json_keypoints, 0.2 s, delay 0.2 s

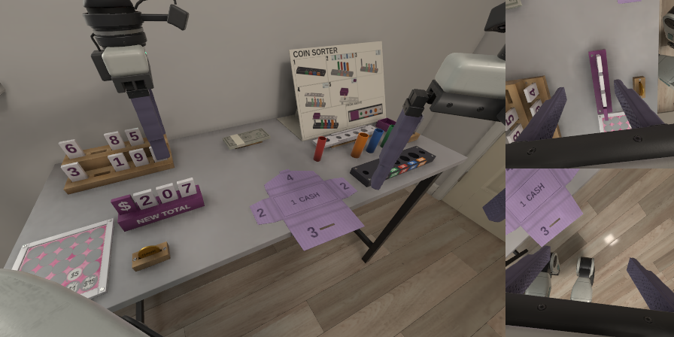R 425 -118 186, 0 0 -100, 0 -100 0, 128. L 380 344 178, 1 0 -100, -67 -74 0, 80. Base. Camera 147 35 395, 69 31 -65, 41 -91 0
{"right": {"points": [424.8, -117.8, 306.2, 424.8, -43.7, 186.2, 424.9, -191.7, 186.2]}, "left": {"points": [379.2, 344.0, 298.5, 346.7, 306.8, 178.3, 413.7, 380.7, 178.7]}, "base": [0.0, 0.0, 0.000]}

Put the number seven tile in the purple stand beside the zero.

{"right": {"points": [424.9, -117.9, 306.2, 424.9, -43.8, 186.2, 425.0, -191.8, 186.2]}, "left": {"points": [379.9, 357.9, 311.0, 347.0, 321.4, 190.7, 414.0, 395.3, 191.3]}}
